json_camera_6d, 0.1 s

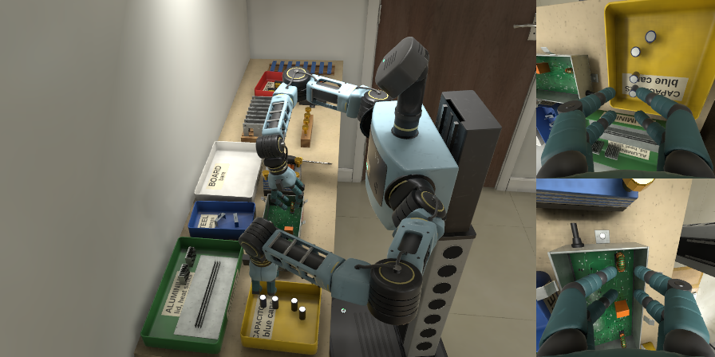R 72 74 1476, 30 75 58, 94 -14 -30, 22, tips 18 -19 131, 19 19 131, -19 19 131, -19 -19 131. L -2 259 1185, 8 59 80, -13 80 -58, 26, tips 19 21 131, 19 -21 131, -19 -21 131, -19 21 131. Base. Camera 1069, -5 -77 -64
{"right": {"position": [0.072, 0.074, 1.476], "rotation": [0.141, -0.640, 0.755, 0.944, -0.144, -0.298], "gripper": 0.022, "thumb": [0.018, -0.019, 0.131], "index": [0.019, 0.019, 0.131], "middle": [-0.019, 0.019, 0.131], "ring": [-0.019, -0.019, 0.131]}, "left": {"position": [-0.002, 0.259, 1.185], "rotation": [0.989, 0.056, -0.140, -0.128, 0.802, -0.584], "gripper": 0.026, "thumb": [0.019, 0.021, 0.131], "index": [0.019, -0.021, 0.131], "middle": [-0.019, -0.021, 0.131], "ring": [-0.019, 0.021, 0.131]}, "base": [0.000, 0.000, 0.000]}

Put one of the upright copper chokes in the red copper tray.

{"right": {"position": [0.074, 0.095, 1.493], "rotation": [0.142, -0.637, 0.757, 0.945, -0.141, -0.296], "gripper": 0.020, "thumb": [0.018, -0.017, 0.131], "index": [0.019, 0.017, 0.131], "middle": [-0.019, 0.017, 0.131], "ring": [-0.019, -0.017, 0.131]}, "left": {"position": [-0.002, 0.259, 1.185], "rotation": [0.989, 0.055, -0.141, -0.128, 0.802, -0.584], "gripper": 0.026, "thumb": [0.019, 0.021, 0.131], "index": [0.019, -0.021, 0.131], "middle": [-0.019, -0.021, 0.131], "ring": [-0.019, 0.021, 0.131]}, "base": [0.000, 0.000, 0.000]}
